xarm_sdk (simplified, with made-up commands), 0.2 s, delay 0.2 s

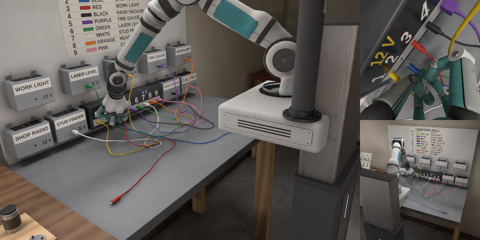R 722 153 65, 42 -17 -89, -85 26 -45, 14, tips 0 28 99, 25 -8 108, 7 -1 138, -9 3 142, -25 -8 109. Base. Camera -277 904 526, 60 -71 -36, -78 -63 -5
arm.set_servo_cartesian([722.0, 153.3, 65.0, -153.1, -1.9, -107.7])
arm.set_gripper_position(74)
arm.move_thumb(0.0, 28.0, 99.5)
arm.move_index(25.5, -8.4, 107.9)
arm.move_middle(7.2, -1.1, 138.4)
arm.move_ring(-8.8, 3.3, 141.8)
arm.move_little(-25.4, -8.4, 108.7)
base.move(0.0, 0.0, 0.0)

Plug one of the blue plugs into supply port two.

arm.set_servo_cartesian([732.8, 153.7, 64.5, -153.1, -2.0, -109.1])
arm.set_gripper_position(1)
arm.move_thumb(0.0, 27.9, 99.6)
arm.move_index(25.0, -8.0, 108.3)
arm.move_middle(-2.3, -1.4, 134.4)
arm.move_ring(0.3, 1.0, 137.6)
arm.move_little(-25.5, -8.0, 109.5)
base.move(0.0, -0.1, 0.0)
